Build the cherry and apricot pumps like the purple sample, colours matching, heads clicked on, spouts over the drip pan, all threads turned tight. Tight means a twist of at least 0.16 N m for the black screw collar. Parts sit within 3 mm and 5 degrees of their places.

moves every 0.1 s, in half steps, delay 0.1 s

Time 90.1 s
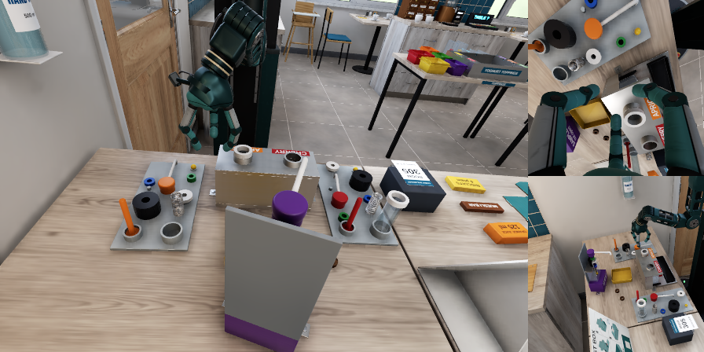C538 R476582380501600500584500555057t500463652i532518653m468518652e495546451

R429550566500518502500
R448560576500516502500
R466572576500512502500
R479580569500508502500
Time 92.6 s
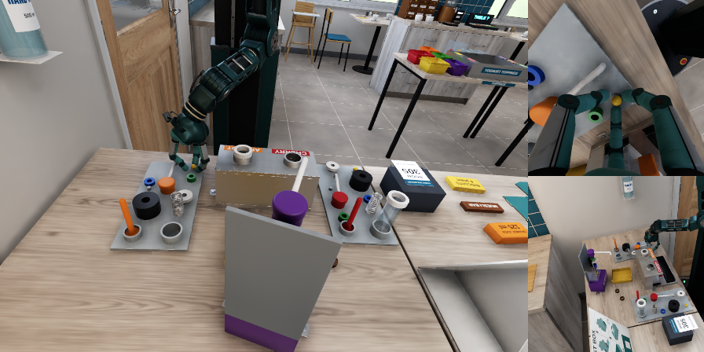C538 R460619403500600500591500541022t500480653i516509653m483510653e503545468

Rt500505500i495497500m505497500
Rt500506500m505497500
Rt500505500i500500499m502499500
Rt500501500i497498499m503499499
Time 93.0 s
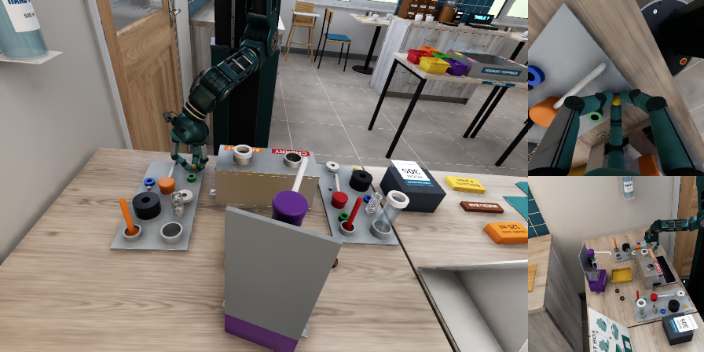C538 R460619403500600500591500541013t500486653i513508654m487508654e503545468

R500502500t500504497i493496496m507496496
Rt500507496i488493495m511494494
R500496500t500509495i487493493m513493493
R500474498500498500500
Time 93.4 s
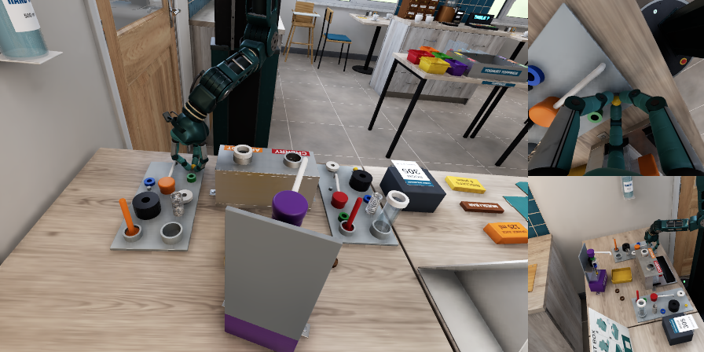C538 R460619403500600500591500541011t500487652i512507653m488507653e503545468

R501446492
R505422473500492500500
R511408453500484500500
R521408433500476498500
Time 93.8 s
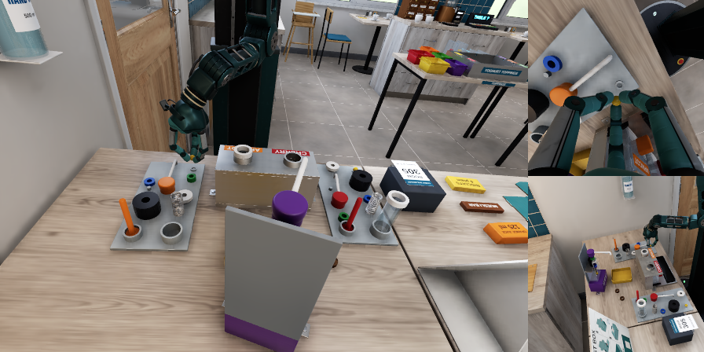C538 R461604398499600500589501546011t500487652i512507653m488507653e501545467

R530416426502472498500
R546424426502470500500
R563432433500466500500
R583440449500462498500
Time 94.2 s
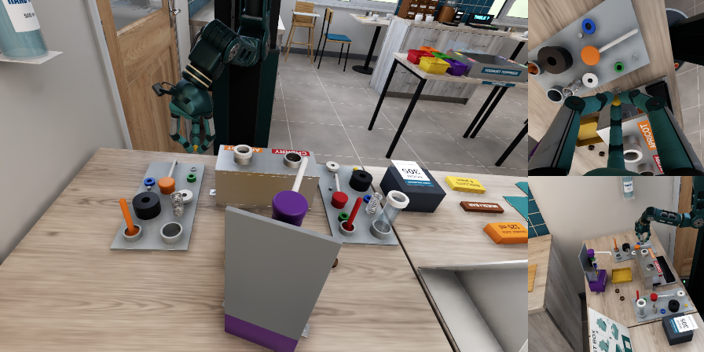C538 R468589384499600500579500562011t500487652i512507653m488507653e497546459

R595450467500460498500
R604464493500460498500
R602480509500462498500
R574506516500472498500
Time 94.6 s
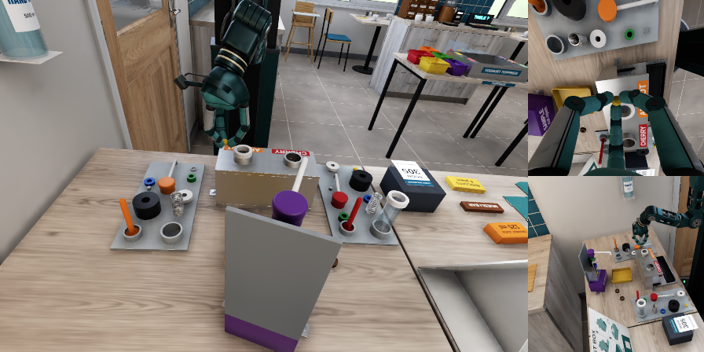C538 R488580379500600500558500581011t500487652i512507653m488507653e495546454

R542524514500484498500
R515524508500492498500
hold
R500502500
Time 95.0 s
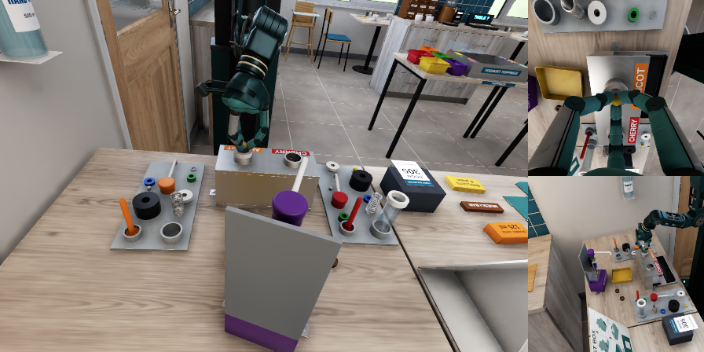C538 R496583381500600500548500588011t500487652i512507653m488507653e494546458

hold
Rt500506497i491495495m510495495
R500502500t500502499i497498498m503498498
Rt500499500i501500500m499500500
Rt500499500m499501500
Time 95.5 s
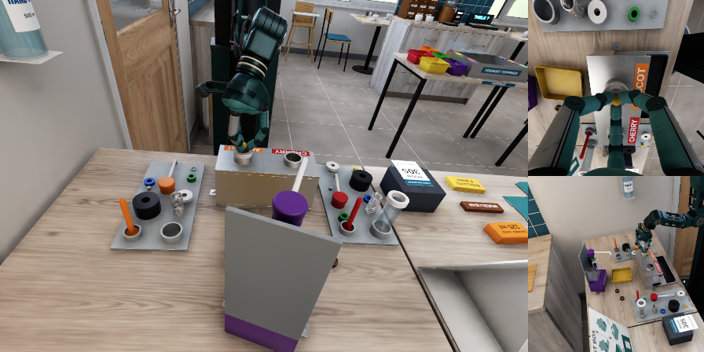C538 R496583381500600500548500588012t500486652i513507653m487507653e494546459

Rt500498500i501501500m499501500
R500498500t500498500i502501500m498501500
Rt500495500i505503500m495503500
Rt500489500i509505500m491505500
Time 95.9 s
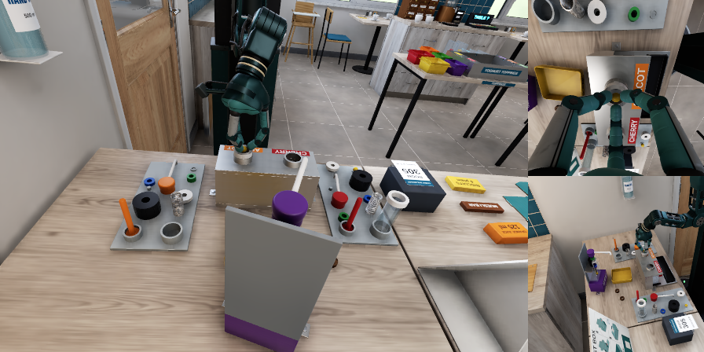C538 R496583381500600500548500588017t500484652i515508653m485508653e494546459

R498496498500502500500t500489500i509505500m491505500
R491484495500504500500
R478474486500508500500
R452482469500518500500
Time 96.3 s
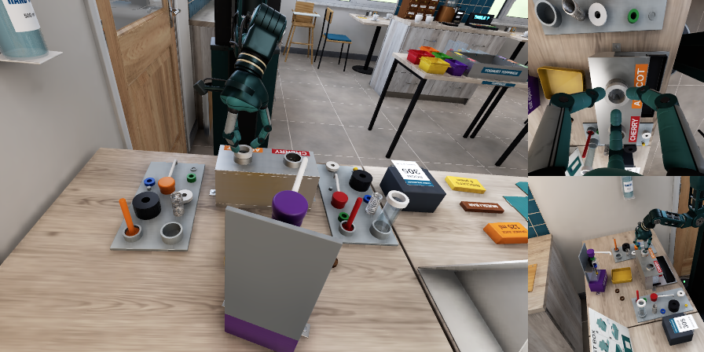C538 R495581381500600500550500587038t500472652i524514653m476514653e494546458

R429500456500526500500m500500499
R416516447502528500500
R413526445500528502500
R416534447500526502500
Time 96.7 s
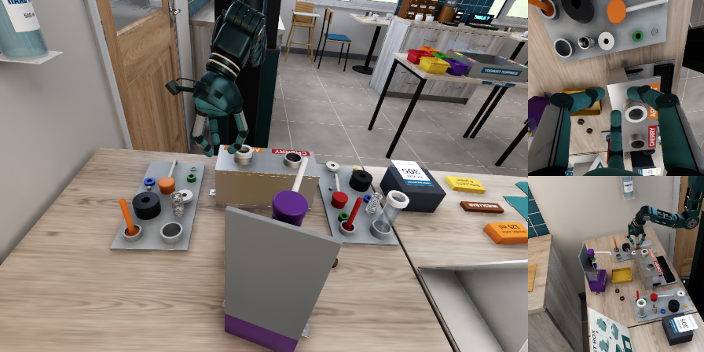C538 R480582372501600501564499577039t500472652i524514653m476514652e495546448

R420542450500522502500
R427550456498518502500
R438558463498514502500
R459556474498510502500
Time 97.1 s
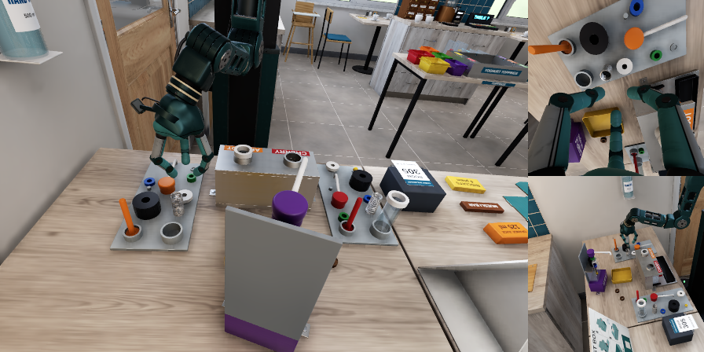C538 R464591362501600501575499566039t500472652i524514653m476514652e492545437

R480548486
R493528495
R500510500
hold
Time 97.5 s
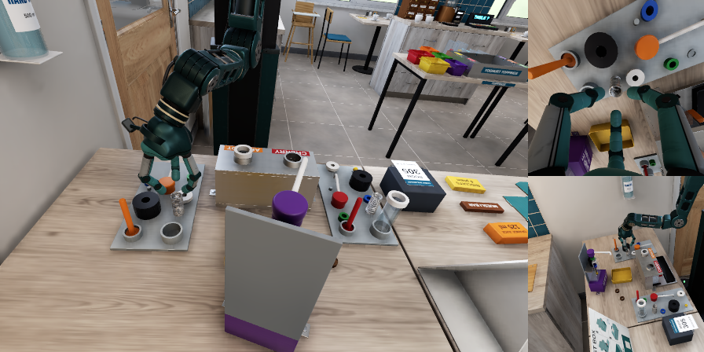C538 R460599359500600500577500563039t500472652i524514653m476514652e490544434

R502500500500500500500
hold
R500502500
R498516500
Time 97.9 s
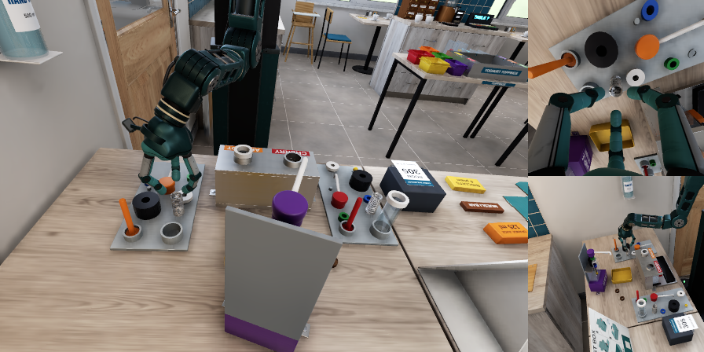C538 R460599359500600500577500563039t500472652i524514653m476514652e490544434

R498532500
R498542500
R500542500
R500528500
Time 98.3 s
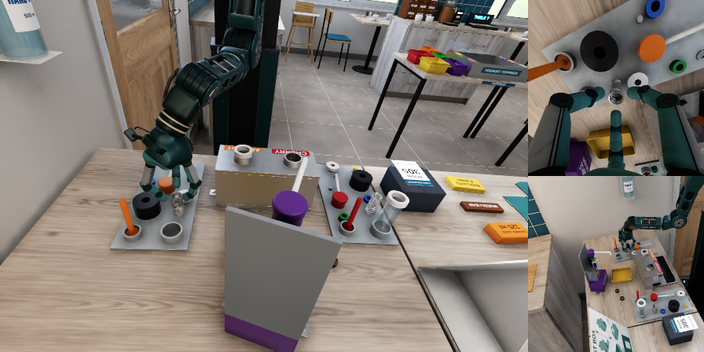C538 R460606359500600500577500563039t500472652i524514653m476514652e490544434

hold
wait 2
Rt500505500i495497499m504498500
hold
Rt500505500i495497500
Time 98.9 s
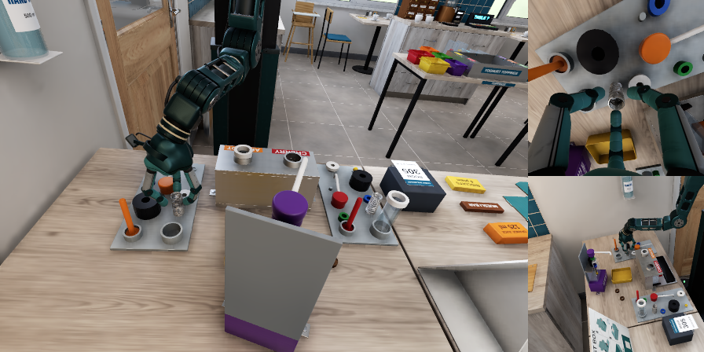C538 R460608359500600500577500563037t500473652i524514653m477513652e490544434

Rt500505500i496498500m504498500
Rt500505500i496498500m504498500
Rt500505500i495497500m504498500
Rt500505500m504498500
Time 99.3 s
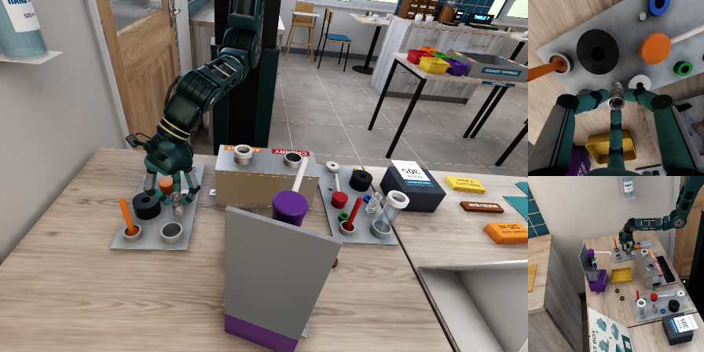C538 R460608359500600500577500563025t500480653i518510653m481511652e490544434

Rt500503498i496498498m503498498
Rt500506497i492496495m508495496
Ri491495495
R500486500t500506497i492496496
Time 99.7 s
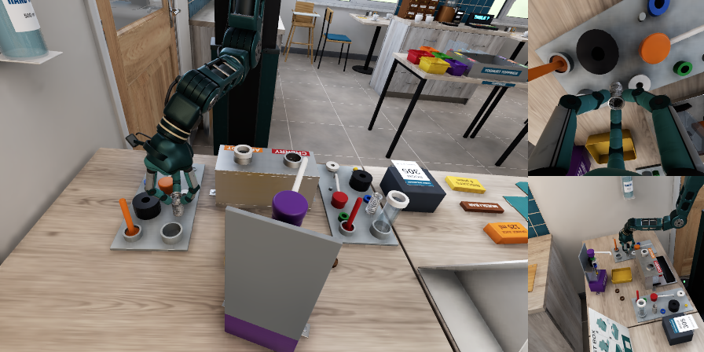C538 R460608359500600500577500563022t500482652i516509652m482510652e490544434

R500462500
R502434502
R509412505500498500500
R522402514500496500500
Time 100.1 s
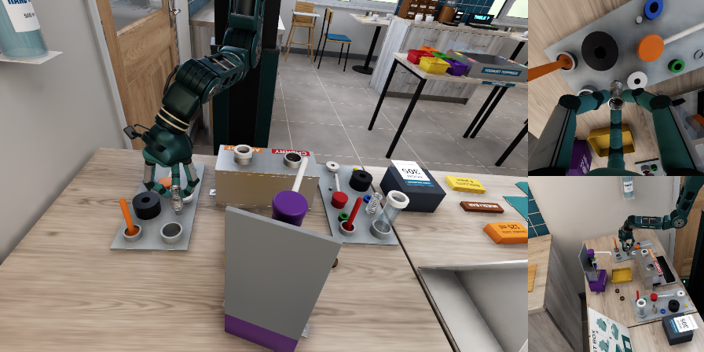C538 R460601359500600500577500563022t500482652i516509652m483510652e490545434

R537404522500492500500
R552414533502488500500
R567426541502484500500
R576438548502480498500
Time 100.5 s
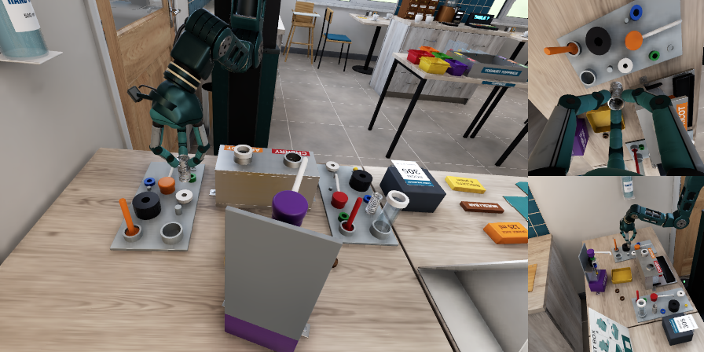C538 R467582363500600499574501567022t500482652i516509652m483510652e492545437

R582450551502476498500
R584460553502474500500
R586472553502472500500
R576490548502472498500
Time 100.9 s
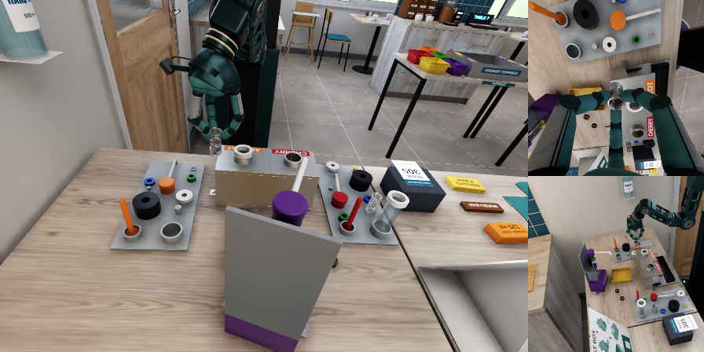C538 R483570373500600500562501578022t500482652i516509652m483510652e495546444

R558506536502478498500
R534512520500486498500
R515508508
hold
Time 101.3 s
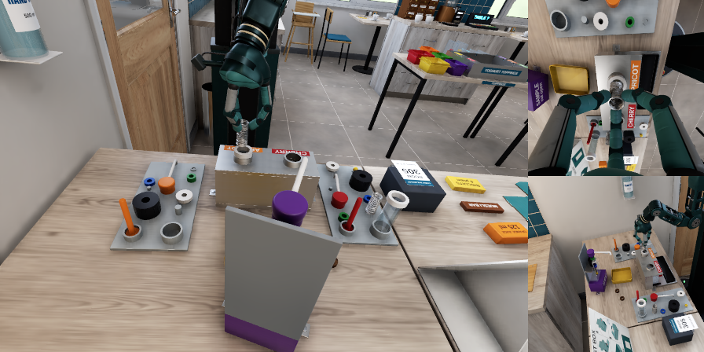C538 R496570381500600500549500587022t500482652i516509652m483510652e495546453

hold
R500504498
R500510498
R500520500
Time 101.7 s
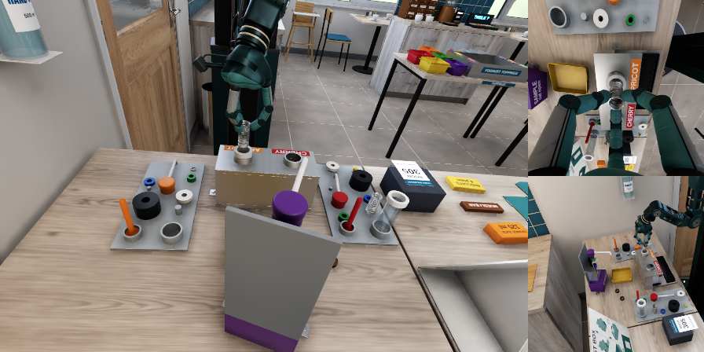C538 R496571381500600500549500587022t500482652i516509652m483510652e495546453

R500530500
R500540502
R500544500
R500542500
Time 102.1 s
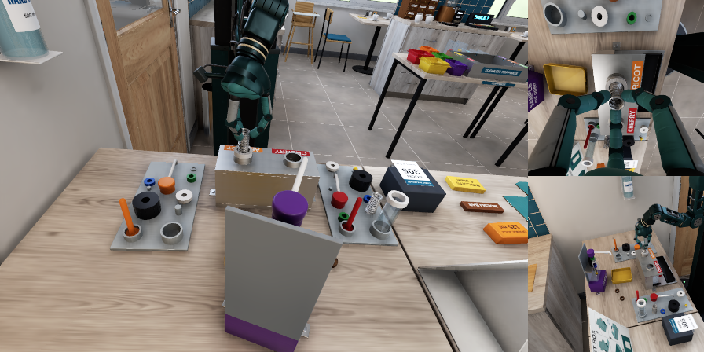C538 R496576381500600500549500587022t500482652i516509652m483510652e494546456

R500536500
R500520500
hold
R498500500
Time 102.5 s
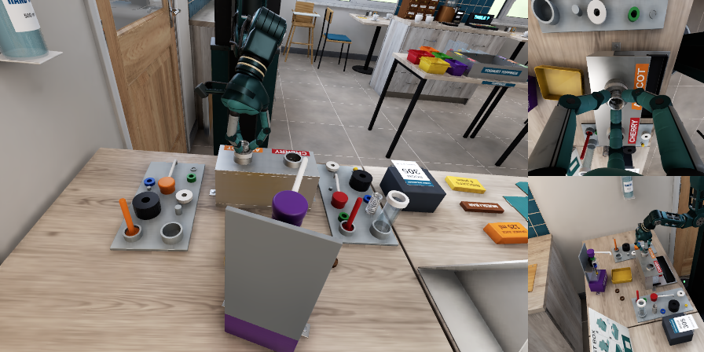C538 R496584381500600500549500587022t500482652i516509652m483510652e494546459

hold
Rt500504499i494497498m506496497
Rt500501499i498499499m502499499
R500502500t500499500i501500500m499500500
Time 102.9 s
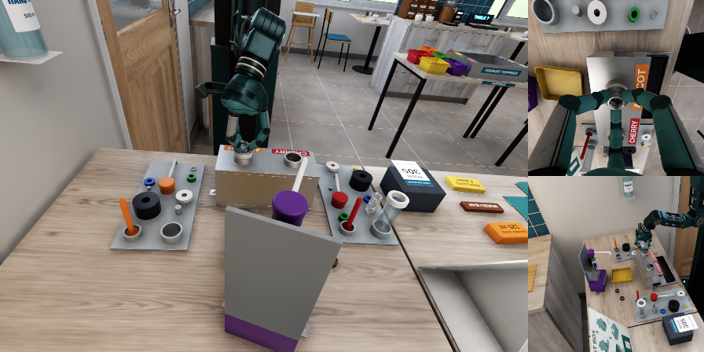C538 R496584381501600500549500587022t500482652i516509652m483510652e494546459

Rt500499500i501501500m499501500
R500500500t500498500i501501500m498501500
Rt500498500i502501500m498501500
R500494500t500494500i505503500m495503500
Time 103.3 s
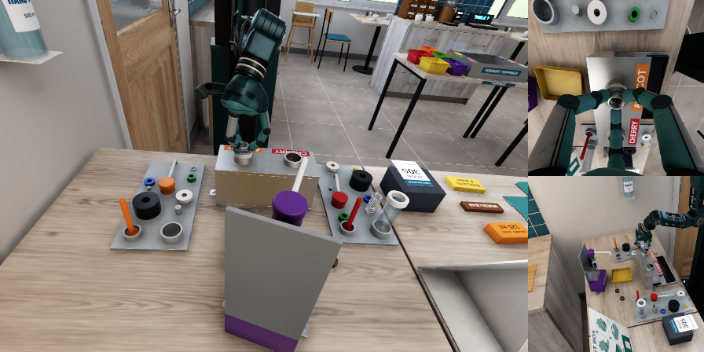C538 R496584381500600500549500587025t500480652i518510653m481511652e494546459

R500474500500502500500t500494500i506503500
R494456501500510500500t500495500
R468466502500530500500
R440490501502552500500
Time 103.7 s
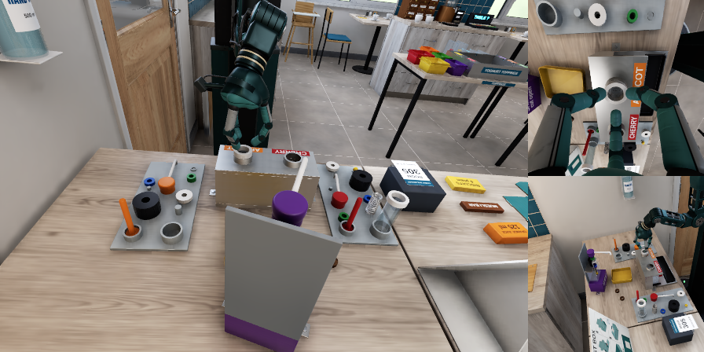C538 R495579381501600500551500586037t500473652i523513653m476514652e494546457

R424514502502564500500
R422528503500568502500
R422538505500568502500
R424542504500566502500
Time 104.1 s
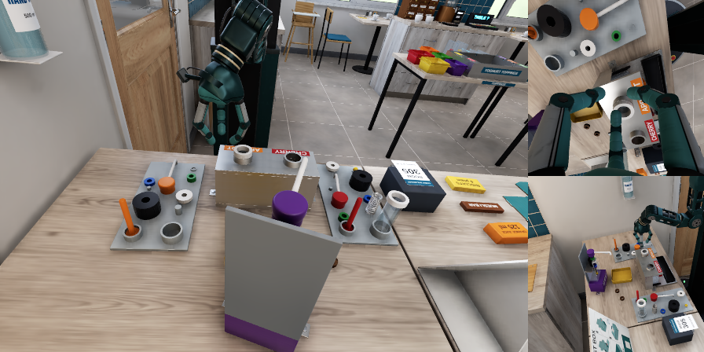C538 R479581382501600500585500553039t500473652i524514653m476514652e495546453

R424546502500566502500
R424548502500566502500
R424550502500566502500
R422550503500566502500
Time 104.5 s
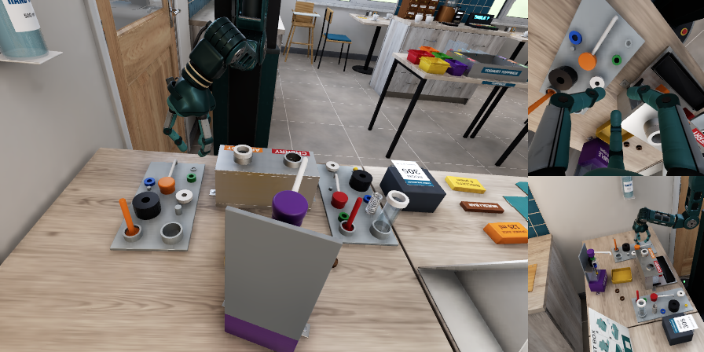C538 R463591383500600500600500508039t500473652i524514653m476514652e494546447

R420554503500566500500
R418556503500566500500
R420558503500564502500
R422556503502558502500
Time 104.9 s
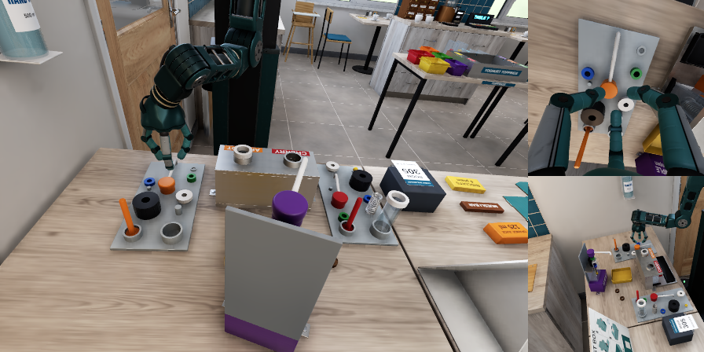C538 R449601383501600500594499466039t500473652i524514653m476514652e490545439

R436546503500548502500
R454534503500536502500
R476518503500520502500
R492506501500508500500
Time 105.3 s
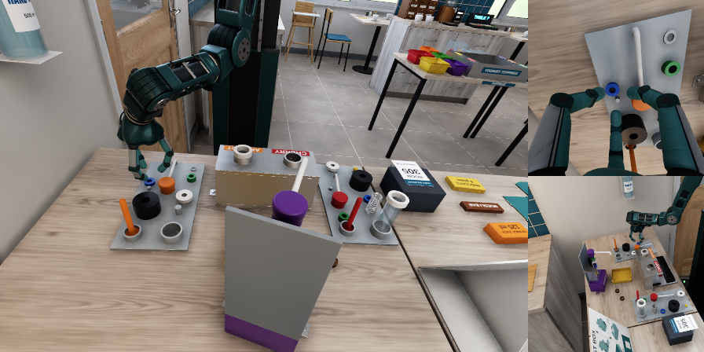C538 R435612384500600500575500434039t500473652i524514653m476514652e481542428

hold
hold
Rt500502500i497498500m502499500
Rt500508500i492496500m507496500
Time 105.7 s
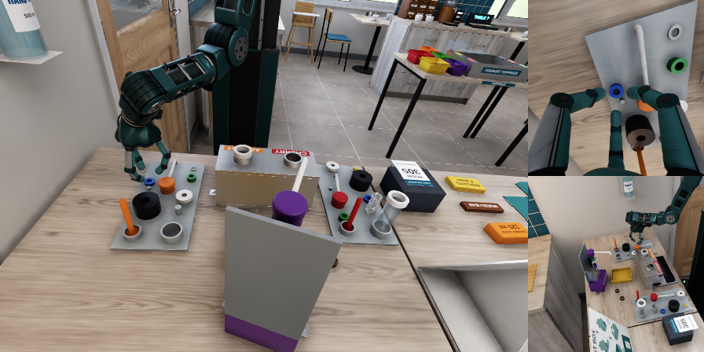C538 R434612384500600500574500433039t500473652i524514653m476514652e481542428

Rt500512500i489494500m510494500
Rt500512500i489494500m511494500
Rt500501500i497498499m502499499
Rt500504498i493496497m507496497
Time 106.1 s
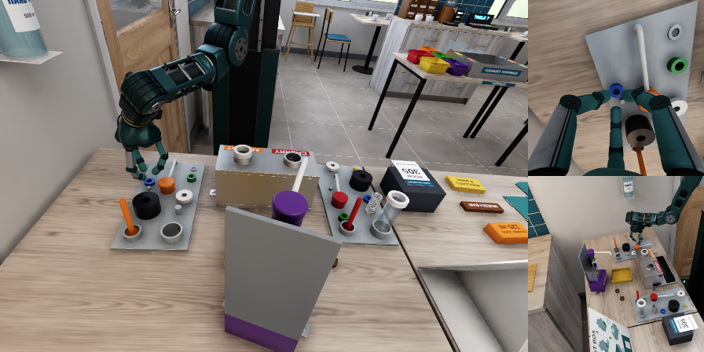C538 R434612384500600500574500433018t500484652i515509653m484509653e481542428

Rt500504500i497498500m504498500
Rt500503499i496498499m503498499
Rt500504498i494497497m505497497
Rt500499500i501500500m499501500
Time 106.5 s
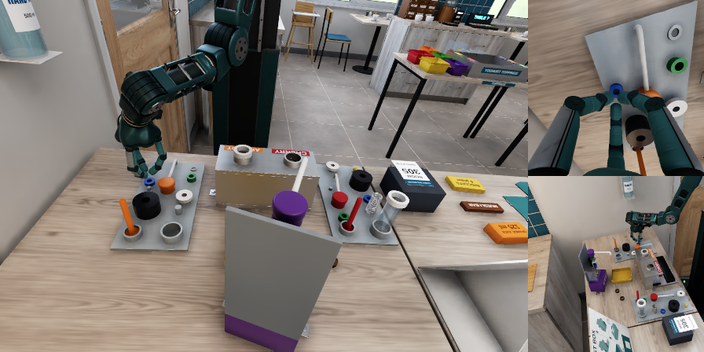C538 R434612384500600500574500433008t500488652i510506652m489506652e481542428

Rt500502500i498499499m502499500
Rt500504499i495497498m505497498
hold
Rt500497502i503502502m497502502
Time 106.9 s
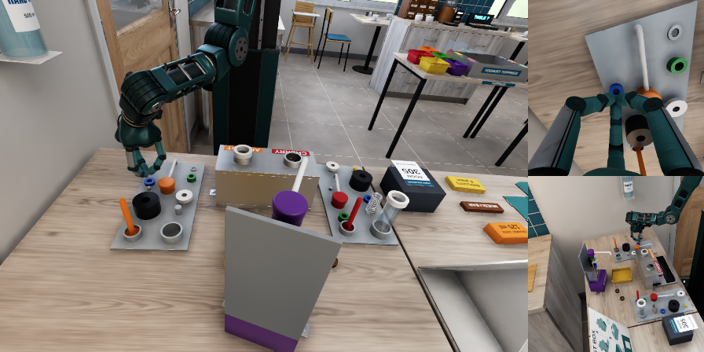C538 R434612384500600500574500433001t500490651i506504650m492504650e481542428

R500502500500502500500t500499500i500500501m500500501
R500510500500516500500t500499502i503502502m498501502
R500518502500528500500t500501499i499499499m501499499
R500526500500522500500t500505498i494497497m506497497
R500530500t500499501i502501501m499501501
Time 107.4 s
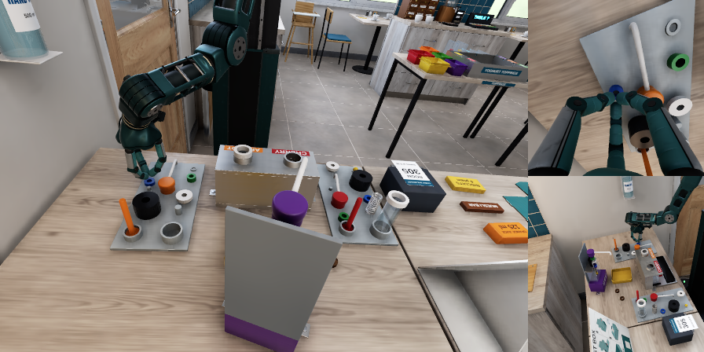C538 R434614384500600500567500426004t500489652i508505652m491505652e480541426

R500520500
Rt500498501
R497506508
R492506517t500497501
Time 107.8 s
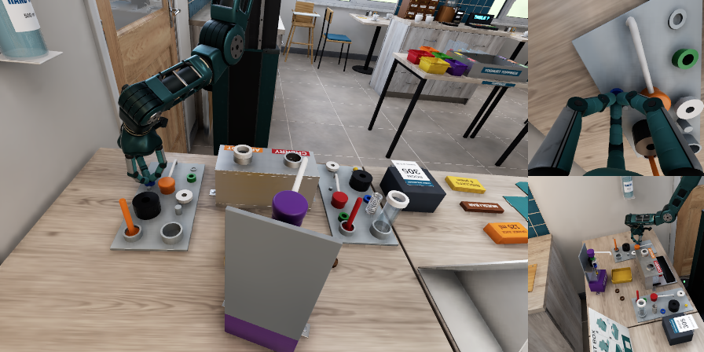C538 R434617384500600500564500423003t500490652i508505652m491505652e479540425

R488506523i502501501m498501501
R488504523t500499501
R492504517i503502501
R497500510502498500500t500501500i503502502m498501502
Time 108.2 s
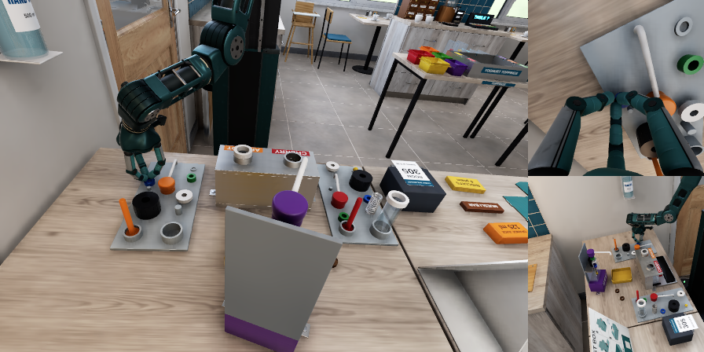C538 R432617388500600499564500423005t500488653i509505652m491505652e479541427

R500488504502488500500
R500476502502474500500
R500472500500462502500i499500500m500500499
R500478502500456500500i498499499
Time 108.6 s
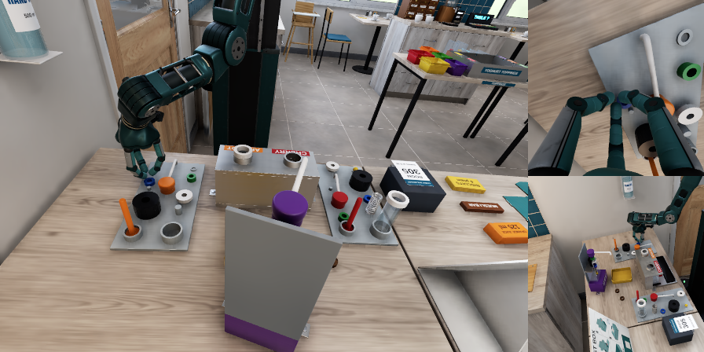C538 R432615388500600500571500429008t500489653i512507653m489506654e480542429

R500486502500470500500m501499499
hold
R500500498
hold
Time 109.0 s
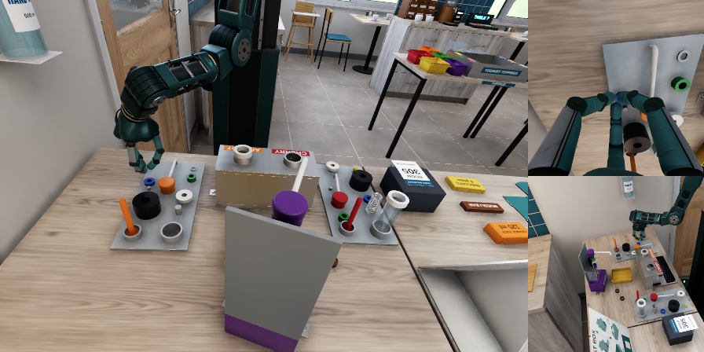C538 R432611389500600500584500445006t500489653i510506653m490506652e483543433

R500500498500494500500t500497500i502501500m498501500
R503500494500472500500t500492500i507504500m493504500
R509500489498446500500t500487500i512507500m488507500
R511500487498432500500t500486500i513507500m487507500
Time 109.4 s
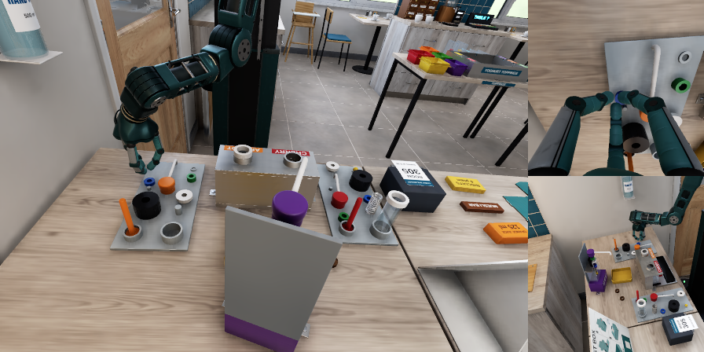C538 R432612388500600501588500452011t500485653i512507652m488507652e483544434

R510500485500430500500
R508500483500430500500
R508500485500434500500
R505500491498458500500
